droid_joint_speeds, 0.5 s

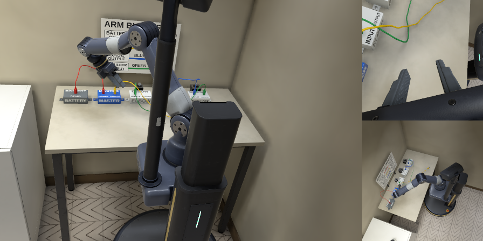R joints -43 48 63 -24 102 102, 443 235 188, -10 -64 -77, -81 -39 43, 46. Torso joints 483. Base. Camera -865 347 911, 78 -27 -56, -22 -96 15

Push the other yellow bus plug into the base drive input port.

[0.30, -0.38, 0.77, -0.08, -0.27, -1.35, 0.58, 0.000, 0.000, 0.000, 0.000]
